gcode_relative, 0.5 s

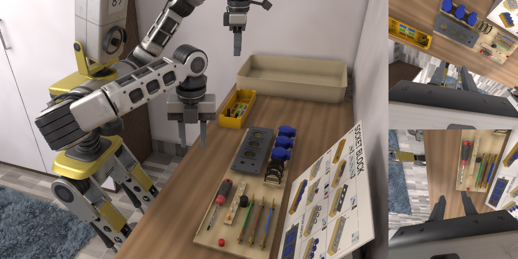R 431 -206 268, 0 0 -100, 96 28 0, 38. L 453 167 390, 0 0 -100, 16 -99 0, 38. Base. Camera 675 -836 707, -31 80 -51, 94 34 -4

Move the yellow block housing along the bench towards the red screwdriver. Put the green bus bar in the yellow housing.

T1 G91 G1 X77.6 Y21.4 Z-96.6 A-0.2 B0.2 C-10.1 S16.3
T2 G91 G1 X-2.8 Y97.6 Z-81.8 A-0.1 B-0.1 C25.2 S24.3
